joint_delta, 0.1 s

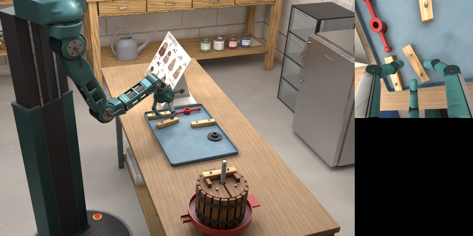R joints -77 15 93 18 -60 152, 163 485 71, 4 20 -98, 19 -96 -19, 51, tips 0 -34 153, 29 17 153, -29 17 152. Torso joints 702. Base. Camera 1268 -958 1143, -50 69 -52, 80 60 2

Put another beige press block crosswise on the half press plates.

R497497485501519497501t500500500i500500500m500500500 B500500500
